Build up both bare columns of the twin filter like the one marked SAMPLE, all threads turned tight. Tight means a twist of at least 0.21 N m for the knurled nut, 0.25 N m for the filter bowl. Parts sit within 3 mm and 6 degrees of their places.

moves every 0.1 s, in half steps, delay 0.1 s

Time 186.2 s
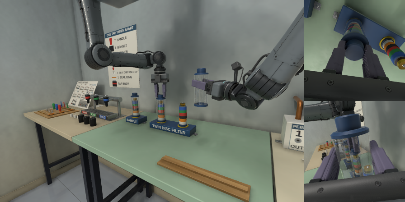C511 R551513413447483583584500554057e589452315 L512537462501600500587499451035e444482416

hold
L500500500500502500500
L500500500
hold
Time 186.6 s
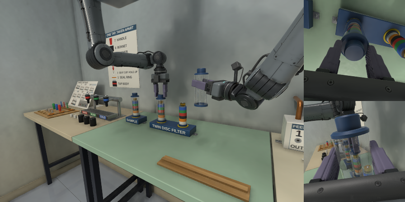C511 R551513413446483583584500554057e589452315 L512536463501600500583499444047e445482416

hold
hold
L500500500500452500500
L500500500500406500500
L500500500500394500500
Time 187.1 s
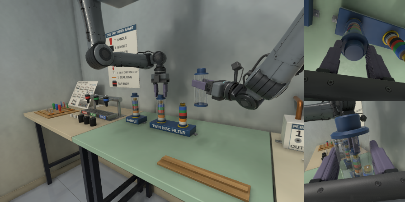C511 R551513413446483583584500554057e589452315 L512537463501600500595500467047e442482417

L500500500500394500500
L500500500500392500500
L500500500500392500500
L500500500500394500500
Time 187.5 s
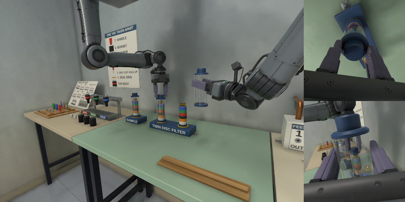C511 R551514413446483583584500554057e589452315 L512537463500600500588500548047e436482418

L500500500500394500500
L500500500500394500500
L500500500500392500500
L500500500500392500500
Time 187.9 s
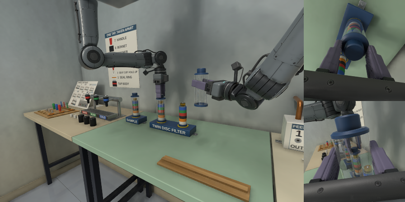C511 R551514413446483583584500554057e589452315 L512537463500600500523500597047e432482420

L500500500500394500500
L500500500500394500500
L500500500500394500500
L500500500500392500500
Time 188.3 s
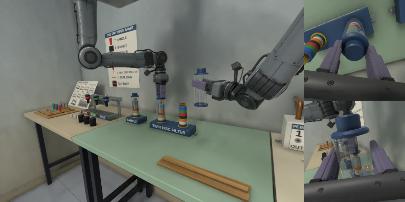C511 R551514413446483583584500554057e589452315 L512537462500600500444500583047e430482423

L500500500501392502500
L500500500501394502500
L501500502500394500500
L500500500500392500500
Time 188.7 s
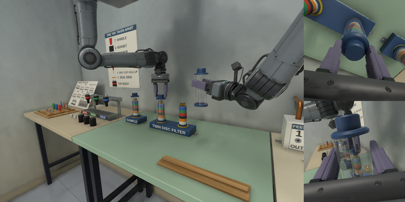C511 R551513413447483583584500554057e589452315 L512537463499600500401499514047e430482427

L500500497500392500500
L500500500500394500500
L500500500500394500500
L500500500500394500500
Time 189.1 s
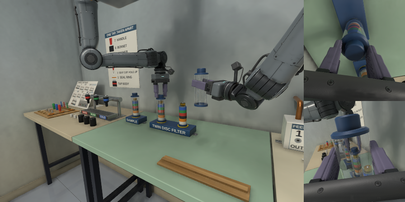C511 R551514413447483583584500554057e589452315 L512537462500600499424499435047e431482432

L500500500500396500460
L500500500501414502460
L500500500501436502460
L501500502500466500500
